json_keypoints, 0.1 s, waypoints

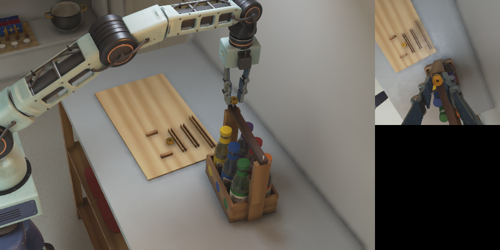R 685 0 287, -1 1 -100, 99 -16 -1, 26. Base. Camera 35 -1055 1309, 32 66 -68, 91 -41 3
{"arm": {"points": [686.7, -0.8, 407.2, 663.0, 3.5, 287.5, 708.0, -3.8, 287.0]}, "base": [0.0, 0.0, 0.000]}

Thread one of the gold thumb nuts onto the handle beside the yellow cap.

{"arm": {"points": [685.9, 0.2, 399.6, 675.6, 1.0, 279.7, 695.4, -2.2, 279.6]}, "base": [-0.1, 0.2, 0.000]}
